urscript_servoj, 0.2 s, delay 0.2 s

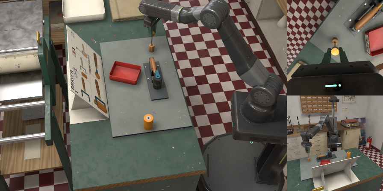R joints 28 54 46 0 79 -2, 621 -368 151, 0 0 -100, 44 90 0, 26. Torso joints 478. Base. Camera 534 1076 1492, 5 -60 -80, -99 -10 1
servoj([0.4836, 0.9480, 0.8048, 0.0003, 1.3865, -0.0287])
rq_move(196)
set_torso([0.478])
set_base([0.000, 0.000, 0.0000])

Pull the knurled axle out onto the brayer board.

servoj([0.4841, 0.9722, 0.8421, 0.0002, 1.3232, -0.0293])
rq_move(255)
set_base([0.000, 0.000, 0.0001])
